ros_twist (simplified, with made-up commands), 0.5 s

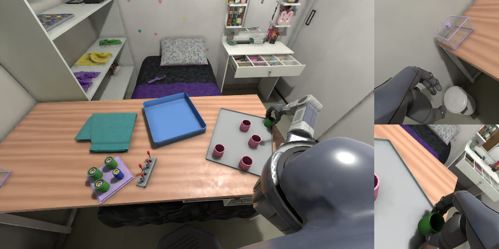R 404 -722 50, -1 0 -100, 94 -34 -1, 35, tips 15 21 124, 24 70 125, 6 71 125, -10 40 64, -21 39 57. L 342 493 167, 0 0 -100, -61 -80 0, 29, tips 14 -25 124, 24 -69 125, 6 -69 125, -10 -40 66, -21 -39 60. Base. Head -26 49. Camera 103 -36 665, 59 -29 -75, -44 -90 0

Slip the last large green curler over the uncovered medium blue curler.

right_twist: {linear: {x: 0.001, y: -0.001, z: 0.061}, angular: {x: 0.00, y: 0.00, z: 0.00}}
right_gripper: {position: 0.020}
right_thumb: {thumb_x: 0.000, thumb_y: 0.002, thumb_z: 0.001}
right_index: {index_x: -0.001, index_y: -0.004, index_z: 0.001}
right_middle: {middle_x: 0.000, middle_y: -0.002, middle_z: 0.000}
right_ring: {ring_x: 0.001, ring_y: 0.002, ring_z: -0.010}
right_little: {little_x: -0.001, little_y: 0.002, little_z: -0.007}
left_twist: {linear: {x: 0.000, y: 0.000, z: 0.000}, angular: {x: 0.00, y: 0.00, z: 0.00}}
left_gripper: {position: 0.029}
left_thumb: {thumb_x: 0.000, thumb_y: 0.000, thumb_z: 0.000}
left_index: {index_x: 0.000, index_y: 0.000, index_z: 0.000}
left_middle: {middle_x: 0.000, middle_y: 0.000, middle_z: 0.000}
left_ring: {ring_x: 0.000, ring_y: 0.000, ring_z: 0.000}
left_little: {little_x: 0.000, little_y: 0.000, little_z: 0.000}
cmd_vel: {linear: {x: 0.000, y: 0.000}, angular: {z: 0.000}}
head: {pan: 0.00, tilt: 0.00}
